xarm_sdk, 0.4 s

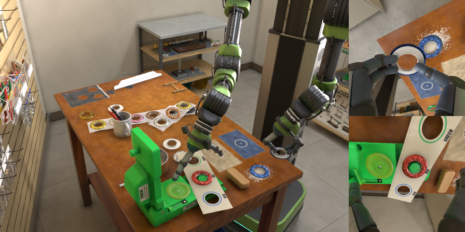R 705 72 99, -1 1 -100, -99 12 1, 126, tips 0 -103 127, 12 102 129, -12 101 129. L 411 231 79, 0 1 -100, 69 -72 -1, 31, tips 0 24 129, 12 -24 131, -12 -23 131. Base. Camera 1387 571 827, -63 -57 -53, -67 74 1
right.set_servo_cartesian([705.2, 71.6, 99.4, 179.4, 0.5, -96.7])
right.set_gripper_position(850)
right.move_thumb(0.0, -102.5, 127.1)
right.move_index(11.5, 101.9, 128.9)
right.move_middle(-11.5, 101.4, 129.3)
left.set_servo_cartesian([410.7, 231.0, 78.6, -179.6, -0.3, 43.9])
left.set_gripper_position(207)
left.move_thumb(0.0, 23.9, 128.6)
left.move_index(11.5, -24.5, 130.8)
left.move_middle(-11.5, -23.4, 130.6)
base.move(0.0, 0.0, 0.0)

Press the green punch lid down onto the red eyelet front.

right.set_servo_cartesian([721.0, 102.2, 133.5, 178.3, 16.5, -110.1])
right.move_thumb(0.0, -86.1, 138.4)
right.move_index(11.5, 85.4, 139.3)
right.move_middle(-11.5, 85.4, 139.7)
left.set_servo_cartesian([410.8, 231.1, 78.6, -179.6, -0.3, 43.9])
left.set_gripper_position(109)
left.move_thumb(0.0, 19.6, 126.3)
left.move_index(11.5, -20.8, 130.1)
left.move_middle(-11.5, -20.9, 129.4)
base.move(-0.1, -0.1, 0.0)
